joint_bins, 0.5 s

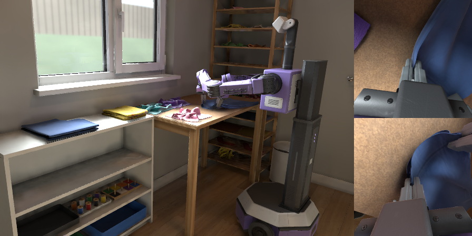R joints 82 -1 94 88 -73 -133 71, 476 80 824, 39 -21 -89, 80 -41 45, 5. L joints 78 30 106 80 -65 -96 16, 603 78 827, 12 -32 -94, -87 -49 6, 7. Torso joints 612. Base. Camera -583 1818 1243, 62 -75 -25, -76 -64 3

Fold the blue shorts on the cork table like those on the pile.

132 112 125 110 129 132 127 0 129 142 127 137 129 132 126 15 128 128 128 128
